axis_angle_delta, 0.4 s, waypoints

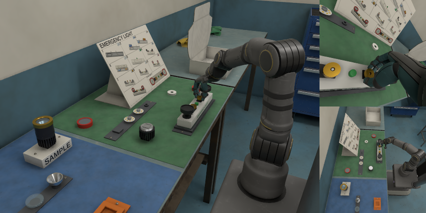R 366 -269 844, -1 0 -100, 82 -57 0, 22, tips 12 23 104, 20 57 105, 5 57 106. Base. Camera 59 757 1357, 38 -80 -47, -90 -44 1

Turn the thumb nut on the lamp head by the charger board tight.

position: 0.2 0.0 0.0; rotation: 0.00 0.00 1.00 61.0; gripper: 3.2; thumb: -0.1 -0.5 0.0; index: 0.0 0.5 0.0; middle: 0.0 0.5 0.0
base: 0.0 0.0 0.0
